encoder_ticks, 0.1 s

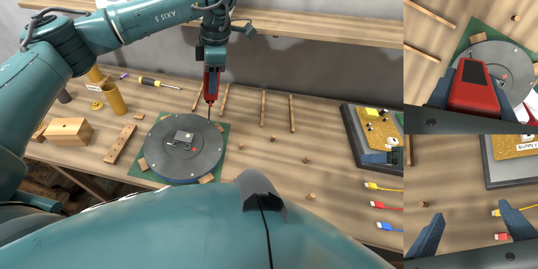R joints 78 91 -90 128 -117 56 40, 412 -364 133, 49 4 -87, 9 -100 0, 76. L joints 86 23 -78 81 -95 100 -17, 517 91 198, 0 0 -100, -97 -25 0, 42. Torso joints 398. Base. Head 14 53. Camera 102 18 517, 58 15 -80, 24 -97 0
2932,3082,1019,3506,721,2684,2504,76,3026,2306,1163,2975,964,3188,1850,42,398,0,0,2048,2207,2651

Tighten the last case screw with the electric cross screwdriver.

2931,3081,1019,3505,721,2683,2505,76,3019,2306,1159,2974,958,3181,1849,32,398,0,0,2048,2207,2651
